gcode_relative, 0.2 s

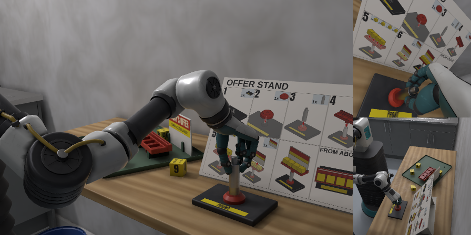R 495 -504 100, -1 1 -100, 95 -30 -1, 17, tips 13 30 124, 24 62 126, 6 62 125, -10 40 59, -21 40 54. Base. Camera -182 -928 424, 73 64 -25, 65 -76 -4

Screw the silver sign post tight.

G91 G1 X0.1 Y-0.5 Z0.6 A0.0 B-0.1 C-21.6 S2.2
M100 (ring) 0.0 0.4 -1.3
M100 (little) -0.3 1.1 -1.4
